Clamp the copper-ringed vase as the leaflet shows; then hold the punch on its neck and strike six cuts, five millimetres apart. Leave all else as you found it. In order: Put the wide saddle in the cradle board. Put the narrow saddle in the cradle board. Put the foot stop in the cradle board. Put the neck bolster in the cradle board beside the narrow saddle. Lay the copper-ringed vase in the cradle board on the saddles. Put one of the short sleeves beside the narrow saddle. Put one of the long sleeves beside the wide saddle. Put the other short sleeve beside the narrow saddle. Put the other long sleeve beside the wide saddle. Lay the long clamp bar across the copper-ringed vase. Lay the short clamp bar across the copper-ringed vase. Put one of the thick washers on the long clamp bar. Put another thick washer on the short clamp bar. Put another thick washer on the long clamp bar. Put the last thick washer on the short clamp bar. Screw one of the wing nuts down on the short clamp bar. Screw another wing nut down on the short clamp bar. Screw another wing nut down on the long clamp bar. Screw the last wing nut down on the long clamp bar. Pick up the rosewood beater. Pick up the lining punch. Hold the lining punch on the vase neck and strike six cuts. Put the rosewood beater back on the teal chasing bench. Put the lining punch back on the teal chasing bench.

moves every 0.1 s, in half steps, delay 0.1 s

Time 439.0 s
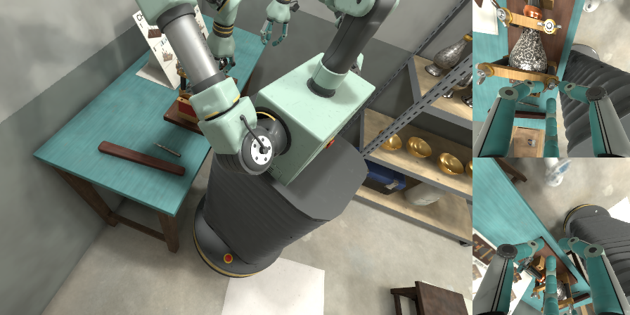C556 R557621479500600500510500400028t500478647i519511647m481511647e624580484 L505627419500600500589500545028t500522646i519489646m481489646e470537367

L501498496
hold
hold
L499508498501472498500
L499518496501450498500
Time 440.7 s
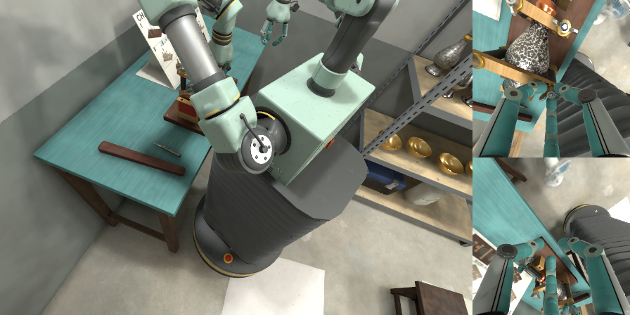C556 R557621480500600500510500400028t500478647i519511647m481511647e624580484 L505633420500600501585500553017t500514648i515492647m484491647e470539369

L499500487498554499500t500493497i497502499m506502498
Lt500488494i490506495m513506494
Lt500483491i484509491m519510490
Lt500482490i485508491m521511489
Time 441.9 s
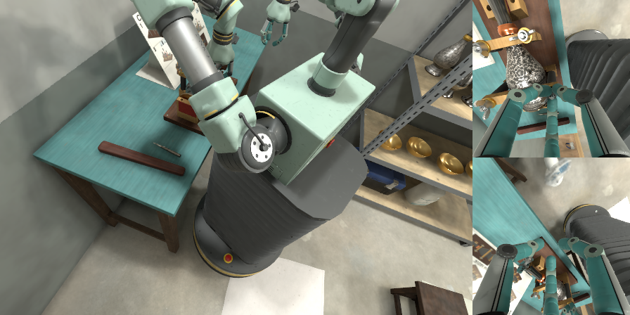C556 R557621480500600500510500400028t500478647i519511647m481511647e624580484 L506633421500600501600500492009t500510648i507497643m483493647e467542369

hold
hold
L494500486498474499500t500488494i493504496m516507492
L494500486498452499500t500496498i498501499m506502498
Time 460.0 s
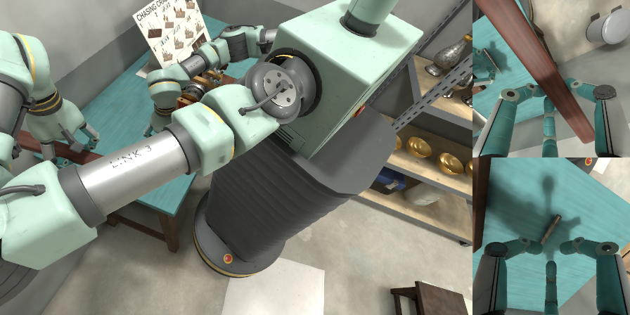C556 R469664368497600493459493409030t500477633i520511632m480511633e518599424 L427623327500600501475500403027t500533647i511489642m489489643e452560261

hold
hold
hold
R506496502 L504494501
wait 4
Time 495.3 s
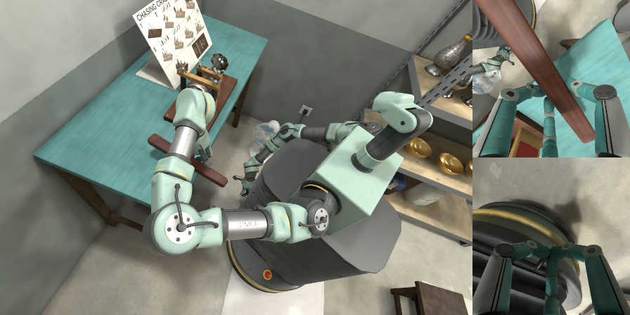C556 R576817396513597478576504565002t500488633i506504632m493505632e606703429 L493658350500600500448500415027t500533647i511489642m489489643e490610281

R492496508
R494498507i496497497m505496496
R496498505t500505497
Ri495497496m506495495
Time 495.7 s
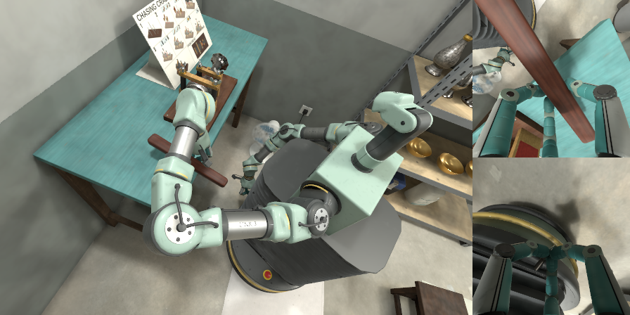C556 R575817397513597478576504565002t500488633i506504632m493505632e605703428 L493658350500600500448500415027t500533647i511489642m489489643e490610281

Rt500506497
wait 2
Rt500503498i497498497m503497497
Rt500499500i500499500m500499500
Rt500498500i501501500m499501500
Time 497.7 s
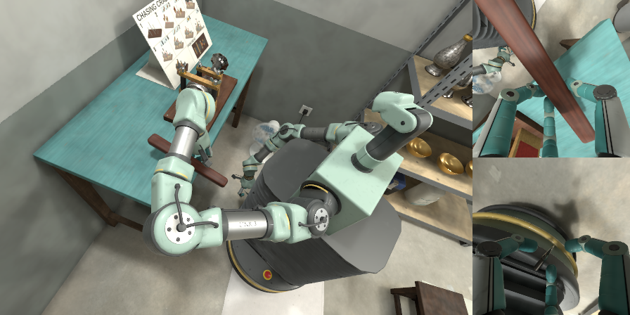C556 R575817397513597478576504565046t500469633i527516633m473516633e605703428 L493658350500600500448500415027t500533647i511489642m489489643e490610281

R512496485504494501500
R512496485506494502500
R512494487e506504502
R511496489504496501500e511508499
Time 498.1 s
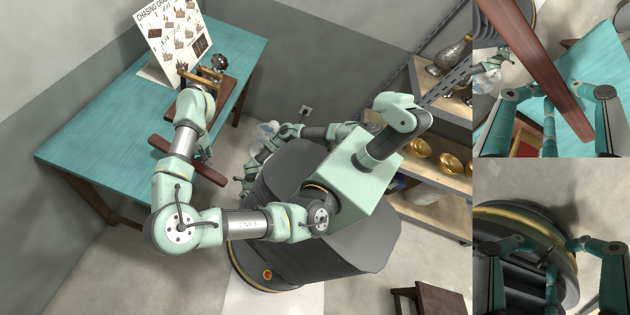C556 R577816395514597481574503568046t500469633i527516633m473516633e605703429 L493658350500600500448500415027t500533647i511489642m489489643e490610281

R508498492e513510497
hold
hold
hold
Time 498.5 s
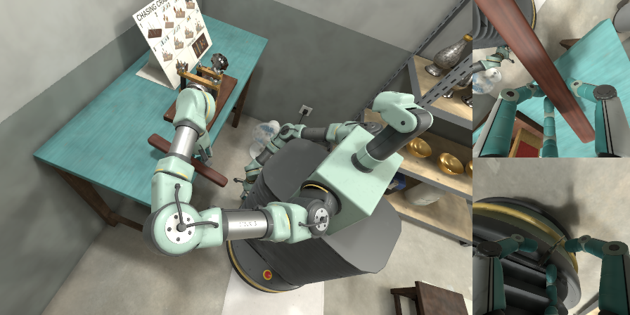C556 R578816394514598483573502569046t500469633i527516633m473516633e606704429 L493658350500600500448500415027t500533647i511489642m489489643e490610281

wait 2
Rt500504500i495497500m504497500
hold
Rm504497500
Rt500506500i495497500m504498500
Ri495497500m504498500
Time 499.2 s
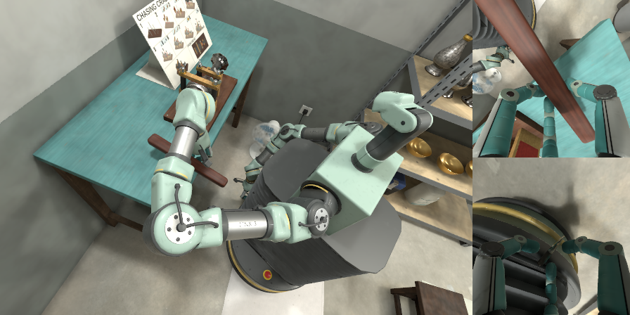C556 R578816394514598483573502569038t500472633i523513633m477513633e606704428 L493658350500600500448500415027t500533647i511489642m489489643e490610281

Ri495497500m504498500
Rt500503500i495497500m504498500
Rt500503500i495497500m504498500
Rt500504500i495497500m504498500
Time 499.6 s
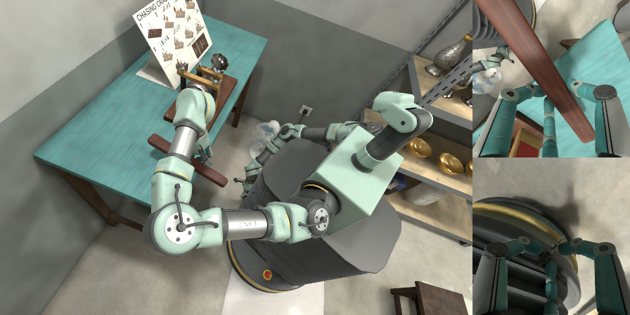C556 R578816394514598483573502569027t500477633i517510633m481511633e606704428 L493658350500600500448500415027t500533647i511489642m489489643e490610281

Rt500504500i495497500m504498500
Rt500504500i495497500m504498500
Rt500505500i495497500m504497500
Rt500505499i495497499m504497500
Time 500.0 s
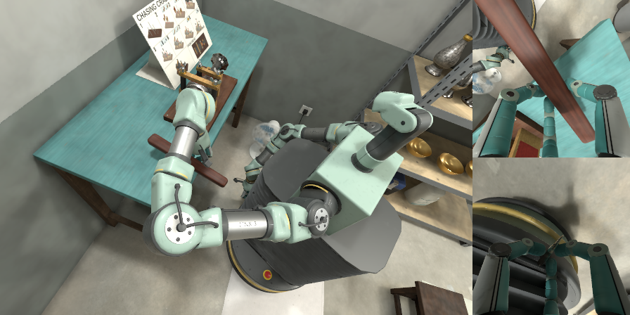C556 R578816394514598483573502569016t500482633i511507633m486508633e606704428 L493658350500600500448500415027t500533647i511489642m489489643e490610281

Rt500500499i499499499m504497500
Rm505497500
Rm505497499
Rm505497500
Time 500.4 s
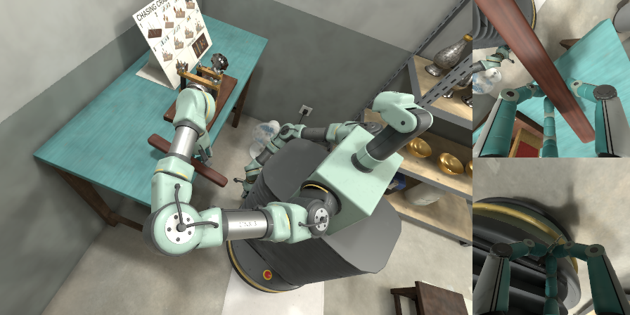C556 R578816394514598483573502569010t500483633i509505633m490506633e606704428 L493658350500600500448500415027t500533647i511489642m489489643e490610281

Rm505497499
Rt500502499i498499499m502498498
Rt500505498i495497497m503497496
Rt500507497i492496495m505496494
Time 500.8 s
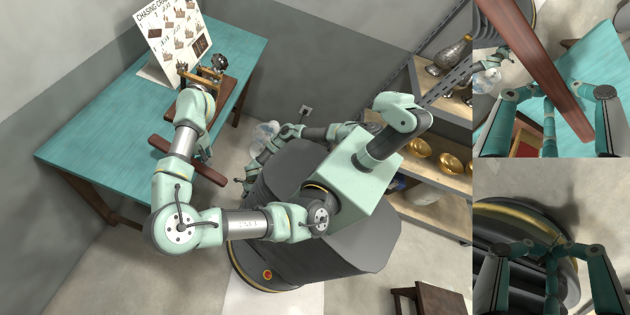C556 R578816394514598483573502569007t500483633i509505633m494505633e606704429 L493658350500600500448500415027t500533647i511489642m489489643e490610281

Rt500506497
Rt500506497m507495494
hold
hold
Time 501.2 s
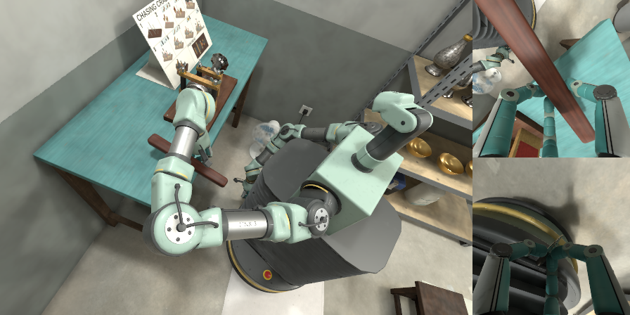C556 R578816394514598483573502569005t500485632i507505632m494505632e606704428 L493658350500600500448500415027t500533647i511489642m489489643e490610281

Rt500508496i491494493m509493492
R502494501t500509494i489493491m511492490
R502492501t500510494m511491490
R499488502
R499488502
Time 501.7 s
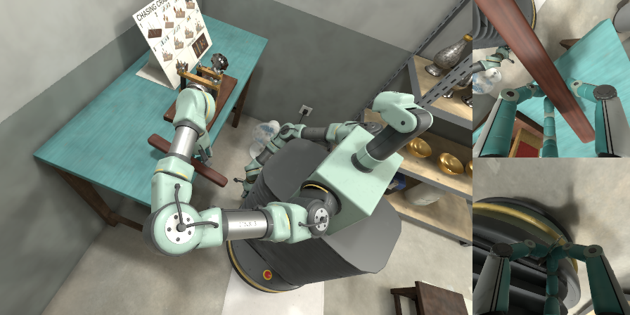C556 R578816394514598483573502569004t500485632i506505632m495505632e606704429 L493658350500600500448500415027t500533647i511489642m489489643e490610281

R499486502
hold
hold
hold
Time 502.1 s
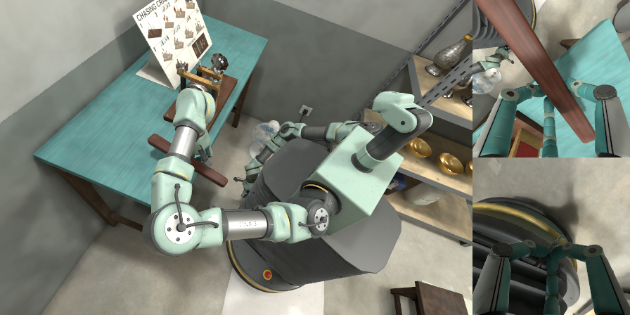C556 R578814394514598483573502569004t500485632i506505632m495505632e606703430 L493658350500600500448500415027t500533647i511489642m489489643e490610281

hold
R494492507
R488486513
R480482519
R480482521
R480482521
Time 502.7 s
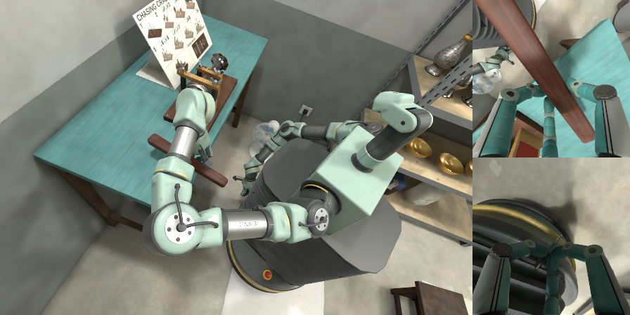C556 R576813396514598483573502569004t500485632i506505632m495505632e606701431 L493658350500600500448500415027t500533647i511489642m489489643e490610281

R480482521
R482480522
R483478524
R486474529
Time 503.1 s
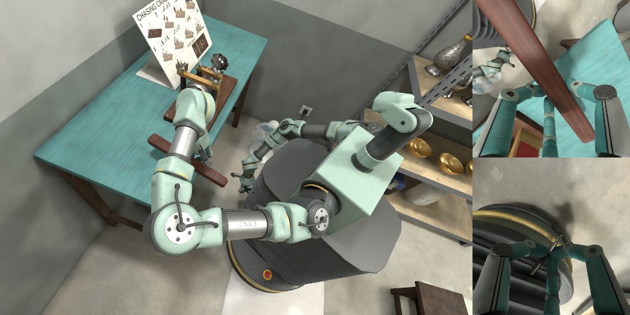C556 R572810399514598483573502569004t500485632i506505632m495505632e604699432 L493658350500600500448500415027t500533647i511489642m489489643e490610281

R488468536
R490460545
R492452552
R496448553
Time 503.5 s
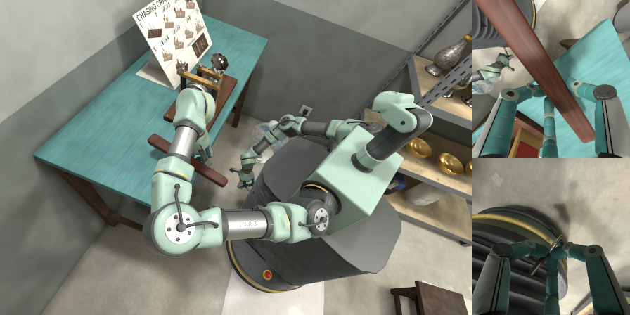C556 R570806405514598483573502569004t500485632i506505632m495505632e604695436 L493658350500600500448500415027t500533647i511489642m489489643e490610281

R501442550
R504430545
R510418540
R515404537
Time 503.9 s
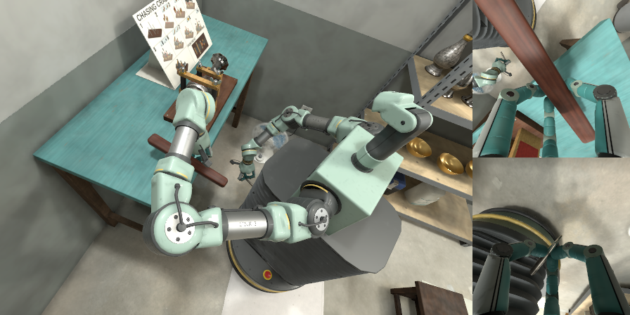C556 R569797414513598483573502569004t500485632i506505632m495505632e606688444 L493658350500600500448500415027t500533647i511489642m489489643e490610281

R519396530
R521392529
R522390527
R522390527
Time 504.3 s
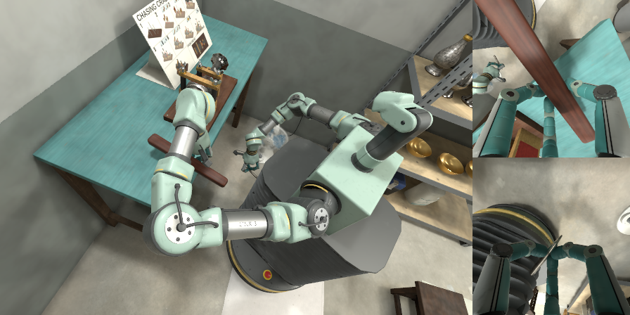C556 R572780420513598483573502569004t500485632i506505632m495505632e610675454 L493658350500600500448500415027t500533647i511489642m489489643e490610281

R522390527
R522390527
R522390527
R522390527
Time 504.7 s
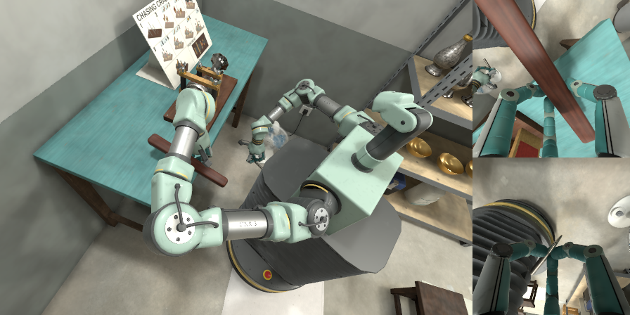C556 R575762424513598483573502569004t500485632i506505632m495505632e616661462 L493658350500600500448500415027t500533647i511489642m489489643e490610281

R522390527
R522390527
R522390527
R522392527
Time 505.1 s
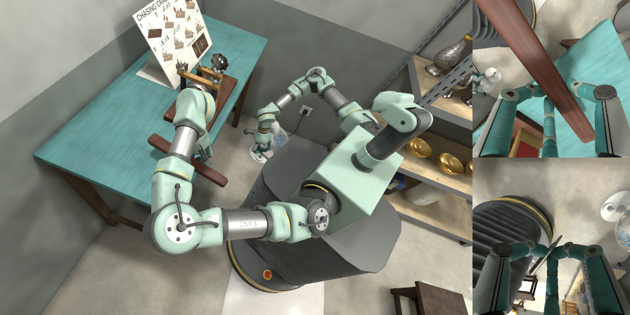C556 R579744429513598483573502569004t500485632i506505632m495505632e623647467 L493658350500600500448500415027t500533647i511489642m489489643e490610281

R520396524
R517410521e530432504
R514428516e526448503
R510456509e511468499
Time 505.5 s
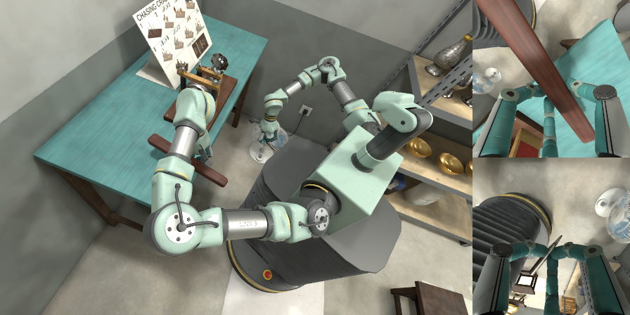C556 R582727433513598483573502569004t500485632i506505632m495505632e630635469 L493658350500600500448500415027t500533647i511489642m489489643e490610281

hold
hold
hold
L502494499
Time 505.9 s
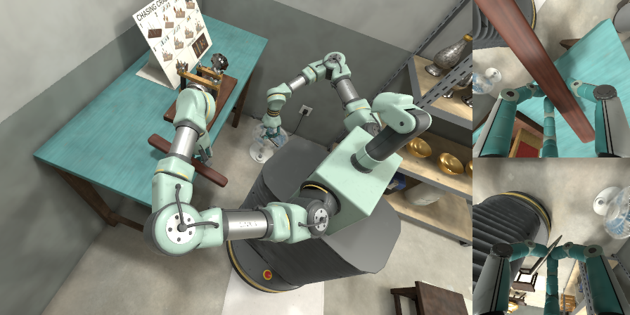C556 R583721434514598483573502569004t500485632i506505632m495505632e632631469 L493658350500600500448500415027t500533647i511489642m489489643e490610281

R502496501e498502501 Le499496504
R502494501e501498502 L502490499
R502486501e496488499 L502484499
R502478501e498480499 L502476499e499478504
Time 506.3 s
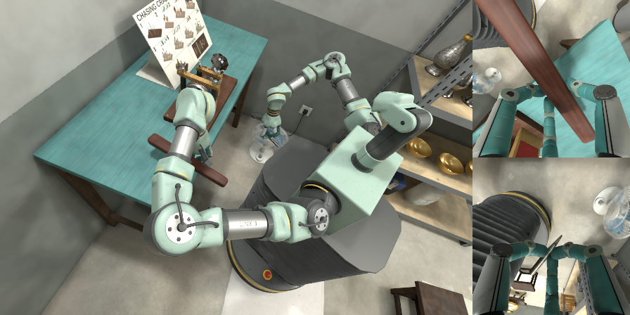C556 R583721434514598483573502569004t500485632i506505632m495505632e632630469 L493657350500600500448500415027t500533647i511489642m489489643e490610281

R502468499e498472499 L502466499e499472504
R501454498e500462500 L502454501e498456506
R501446498e498452499 L502444501e498450506
R502440501e498446499 L502438501e500444506
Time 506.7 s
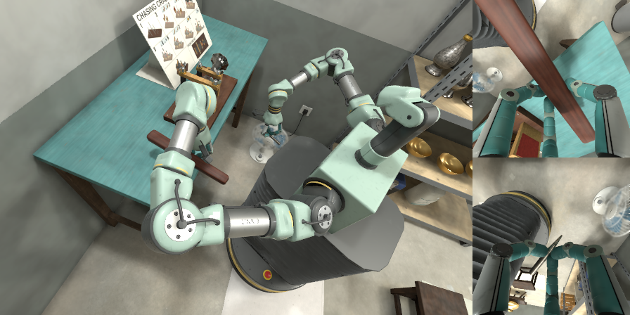C556 R583715434514598483573502569004t500485632i506505632m495505632e632626469 L493652350500600500448500415027t500533647i511489642m489489643e490605281

R502436501e500444500 L502434499e501444504
R502438499e500446500 L502436499e501444504
R502442499e498448499 L502442499e499446504
R502444499e498446499 L502442501e499444504
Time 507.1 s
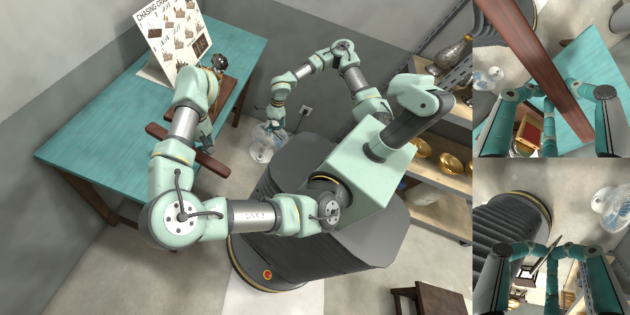C556 R583705434513598483573502569004t500485632i506505632m495505632e633616469 L493642350500600500448500415027t500533647i511489642m489489643e490596281

R502444499e498446499 L502442501e498444506
R502446499e496448499 L502444499e499446504
R502446499e498450499 L504444499e499448504
R502448501e498452499 L504446499e499450504
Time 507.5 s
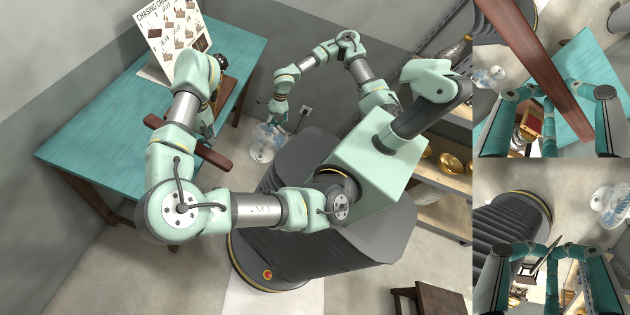C556 R583696434514598483573502569004t500485632i506505632m495505632e633607469 L493633350500600500448500415027t500533647i511489642m489489643e490586281

R502448501e498452499 L502446499e498450506
R502448501e496452499 L502446499e499450504
R502448499e496452499 L502448499e499450504
R502450499e496452499 L502448499e499450504
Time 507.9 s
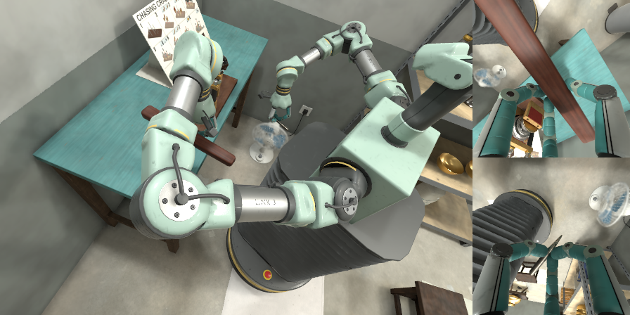C556 R583688435514598483573502569004t500485632i506505632m495505632e633599469 L493624350500600500448500415027t500533647i511489642m489489643e490578281

R502450499e496452499 L502448501e498450506
R502448499e496452499 L502446501e498450506
R502448499e498454499 L502446501e498450506
R501448498e498454499 L502446499e499450504
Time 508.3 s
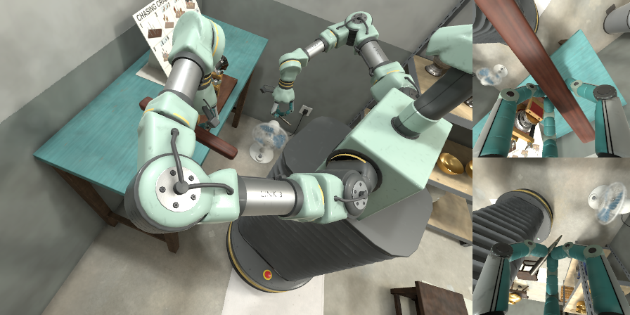C556 R583679435514598483573502569004t500485632i506505632m495505632e633590469 L493616350500600500448500415027t500533647i511489642m489489643e490570281

R502450499m510490491e498454499 L502448499e499450504
R502446499e498450499 L504444499e499450504
R502446501e498450499 L504446499e498450506
R502448501e496450499 L504446499e498450506
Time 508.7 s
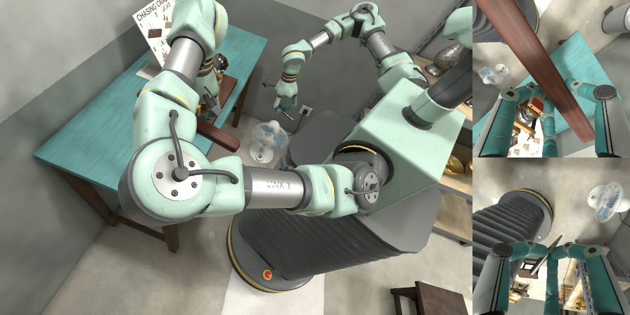C556 R583671434514598483573502569004t500485632i506504632m495505633e633582469 L493607350500600500448500415027t500533647i511489642m489489643e490561281

R502448501e498452499 L502446499e498448506
R502448499e496450499 L502444499e499448504
R502444499e498450499 L502444499e499446504
R502444499e498448499 L502442499e498446506
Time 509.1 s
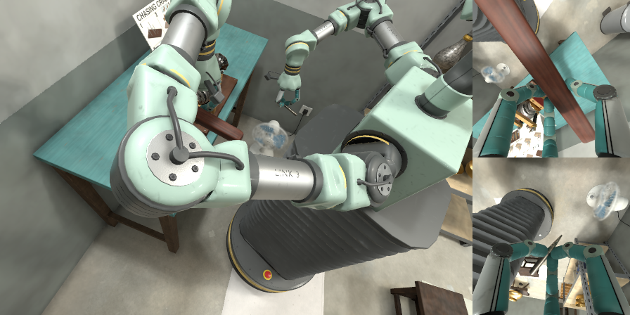C556 R583662435514598483573502569004t500485632i506504632m495505633e633573469 L493599350500600500448500415027t500533647i511489642m489489643e490553281

R502442499e498448499 L502442499e498444506
R502442499e496446499 L502440501e498444506
R502444499e496446499 L502442501e498444506
R502444499e496446499 L504442501e498444506
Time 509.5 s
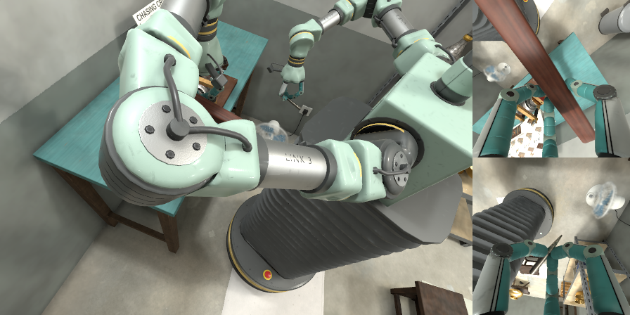C556 R583653435514598483573502569004t500485632i506504632m495505633e633564469 L493590350500600500448500415027t500533647i511489642m489489643e490544281

R502446499e496448499 L504444499e498446506
R502450499e496452499 L504448499e499450504
R502458499e496460501 L502456499e497456503
R502468499e494468500 L502466499e497464503
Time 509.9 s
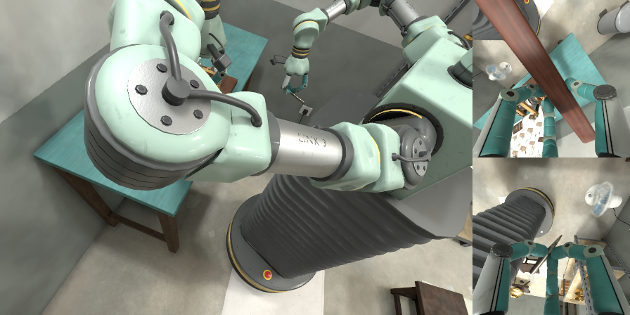C556 R583645434514598483573502569004t500485632i506504632m495505633e633555469 L493581350500600500448500415027t500533647i511489642m489489643e490535281

R502478501 L502476499e497476503
hold
hold
hold
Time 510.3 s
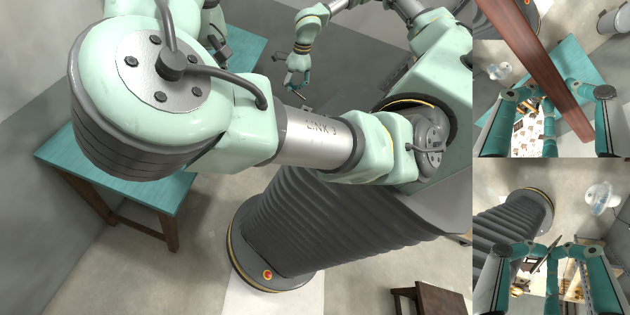C556 R583642435514598483573502569004t500485632i506504632m495505633e632551469 L493578350500600500448500415027t500533647i511489642m489489643e490530281

R502494499
L504494499
hold
B501500500
B506503500
B515507500
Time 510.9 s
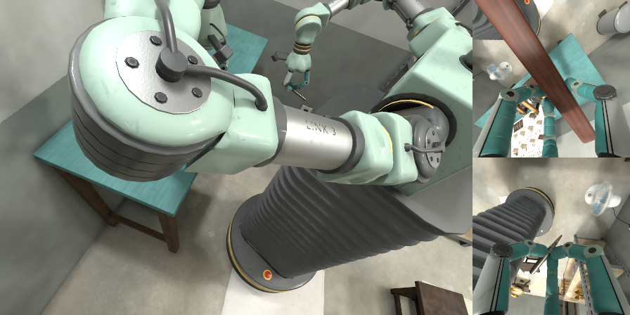C556 R583641434514598483573502569004t500485632i506504632m495505633e632551469 L493578350500600500448500415027t500533647i511489642m489489643e490530281

B526512499
B535516499
B543520499
B548522500
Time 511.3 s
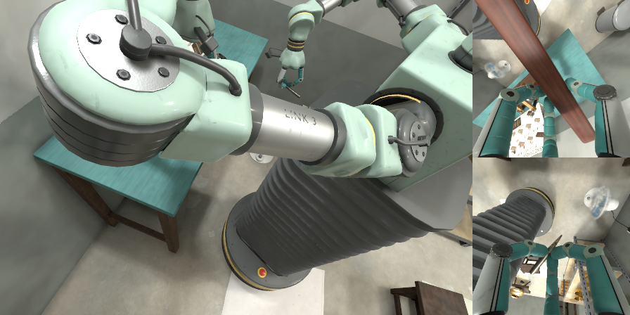C556 R575641438513598483573502569004t500485632i506504632m495505633e623551472 L485577354500600500447500415027t500533647i511489642m489489643e480530285

B551523500
B552523499
B551523499
B547521499
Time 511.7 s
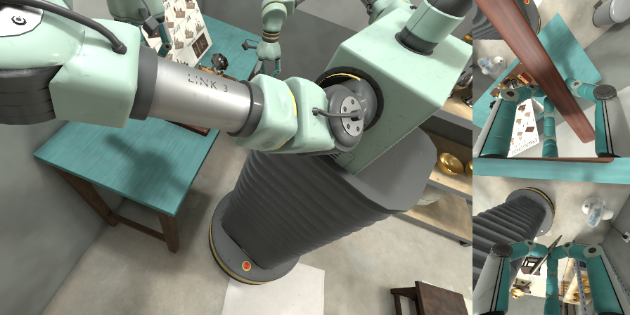C556 R552642446514598483573502569004t500485632i506504632m495505633e602551480 L462578361500600500447500415027t500533647i511489642m489489643e460530292

B541519500
B534516499
B525512500
B515507500
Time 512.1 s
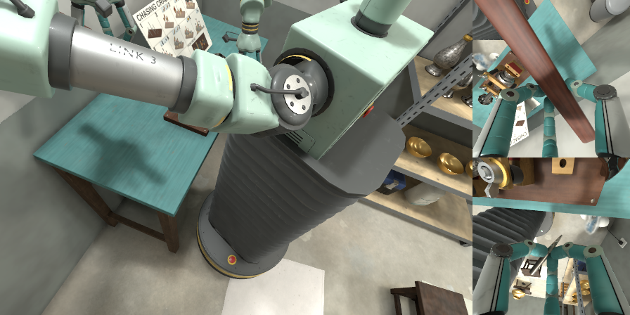C556 R535642452514597483573502568004t500485632i506504632m495505633e585551486 L444578368501600500447500415027t500533647i511489642m489489643e442530298

hold
hold
hold
hold
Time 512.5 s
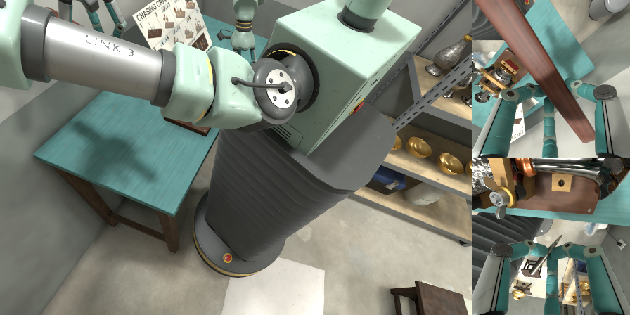C556 R531641453514598483573502568004t500485632i506504632m495505633e582550487 L441578369500600500447500415027t500533647i511489642m489489643e438530299

R496500501500500500500
hold
hold
hold
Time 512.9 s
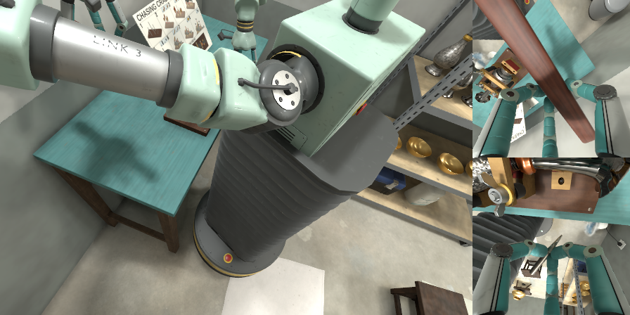C556 R531642453513598483573502568004t500485632i506504632m495505633e581551487 L441578369500600500447500415027t500533647i511489642m489489643e438530300

hold
hold
hold
hold
